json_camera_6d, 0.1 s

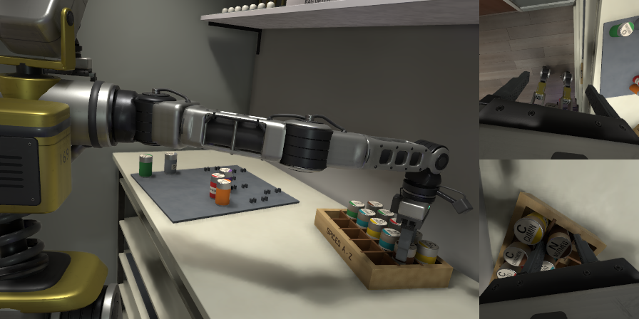R 359 194 803, -10 96 27, -57 17 -81, 56. L -473 -163 1029, -10 96 27, 99 6 16, 110. Base. Camera 444, 10 -96 -27
{"right": {"position": [0.359, 0.194, 0.803], "rotation": [0.817, 0.236, -0.526, -0.568, 0.168, -0.806], "gripper": 0.056}, "left": {"position": [-0.473, -0.163, 1.029], "rotation": [-0.137, -0.285, 0.949, 0.986, 0.056, 0.159], "gripper": 0.110}, "base": [0.000, 0.000, 0.000]}

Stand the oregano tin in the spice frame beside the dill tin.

{"right": {"position": [0.359, 0.166, 0.797], "rotation": [0.820, 0.235, -0.523, -0.564, 0.169, -0.808], "gripper": 0.056}, "left": {"position": [-0.474, -0.163, 1.029], "rotation": [-0.137, -0.285, 0.949, 0.986, 0.056, 0.159], "gripper": 0.110}, "base": [0.000, 0.000, 0.000]}
